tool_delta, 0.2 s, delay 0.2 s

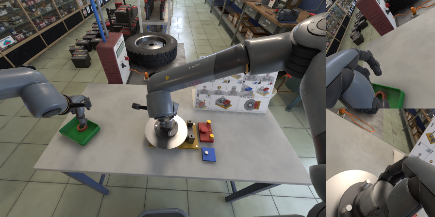R 13 486 364, -1 100 -1, 38 2 92, 48, tips 17 15 123, 26 79 125, 6 80 124, -14 42 56. L -320 443 350, 0 100 1, 29 1 -96, 29, tips 18 -16 108, 27 -78 109, 6 -44 75, -13 -40 66. Head -2 49. Camera 1480, 0 75 66, 100 0 0

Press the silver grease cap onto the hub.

R500499516500500500485t509558472i497468491m500469489r500499500 L500500500500500500501t500501500i500500500m500500500r500500500 E500500
